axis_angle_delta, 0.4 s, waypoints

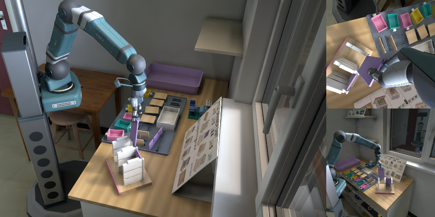R 337 -446 259, -5 -66 -75, 17 73 -66, 0, tips 39 52 118, 21 49 122, 5 40 64. Base. Camera 49 -1319 948, 34 75 -56, 92 -38 5

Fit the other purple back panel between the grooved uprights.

position: 0.0 0.0 -0.3; thumb: -0.3 0.1 0.0; index: 0.0 0.0 0.0; middle: 0.0 0.1 0.1
base: 0.0 0.0 0.0
